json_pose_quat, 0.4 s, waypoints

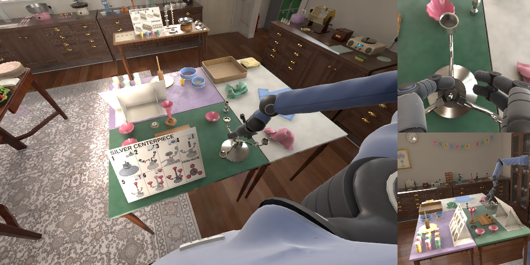R 596 -527 108, 46 -14 -88, -18 -98 6, 36, tips 0 -29 156, 15 30 160, -15 30 160. Base. Head -24 49. Camera 123 -65 861, 60 -25 -76, -41 -91 -2
{"arm": {"position": [0.596, -0.527, 0.108], "rotation": [0.053, 0.966, -0.080, 0.240], "gripper": 0.036, "thumb": [0.000, -0.029, 0.156], "index": [0.015, 0.030, 0.160], "middle": [-0.015, 0.030, 0.160]}, "base": [0.000, 0.000, 0.000], "head": [-0.418, 0.855]}

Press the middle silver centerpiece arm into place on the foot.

{"arm": {"position": [0.596, -0.529, 0.112], "rotation": [0.058, 0.966, -0.084, 0.238], "gripper": 0.038, "thumb": [0.000, -0.031, 0.159], "index": [0.015, 0.029, 0.160], "middle": [-0.015, 0.030, 0.161]}}
